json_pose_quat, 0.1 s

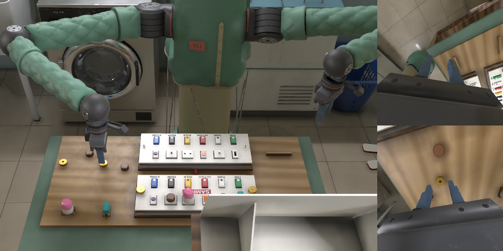R 718 -334 66, 0 0 -100, 100 8 0, 40. L 586 396 179, 0 0 -100, 80 -61 0, 38. Base. Camera 1801 -2 1232, -73 -3 -68, -6 100 2
{"right": {"position": [0.718, -0.334, 0.066], "rotation": [0.000, 0.680, 0.733, 0.001], "gripper": 0.040}, "left": {"position": [0.586, 0.396, 0.179], "rotation": [0.002, 0.896, 0.444, 0.000], "gripper": 0.038}, "base": [0.000, 0.000, 0.000]}

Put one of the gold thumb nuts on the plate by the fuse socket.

{"right": {"position": [0.719, -0.335, 0.063]}}
